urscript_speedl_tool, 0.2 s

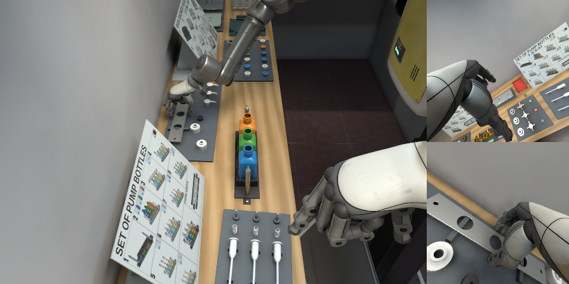R -164 882 1060, -4 100 1, -100 -4 8, 50, tips 13 18 134, 25 84 135, 7 84 135, -11 44 72. L 145 371 225, 0 100 0, 100 0 -4, 74, tips 9 10 133, 16 -112 134, 6 -47 80, -11 -44 72. Base. Camera 1760, -3 70 71, 100 4 0

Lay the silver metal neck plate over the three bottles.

speedl(in_tool([0.000, 0.000, 0.000, 0.00, 0.00, 0.00]), a=5) # right
rq_move(137) # right
set_thumb([-0.005, -0.001, 0.000]) # right
set_index([0.000, 0.012, 0.000]) # right
set_middle([0.000, 0.010, 0.000]) # right
set_ring([0.000, 0.000, -0.007]) # right
speedl(in_tool([0.000, 0.000, 0.000, 0.00, 0.00, 0.00]), a=5) # left
rq_move(74) # left
set_thumb([0.000, 0.000, 0.000]) # left
set_index([0.000, 0.000, 0.000]) # left
set_middle([0.000, 0.000, 0.000]) # left
set_ring([0.000, 0.000, 0.000]) # left
set_base([0.000, 0.000, 0.00])
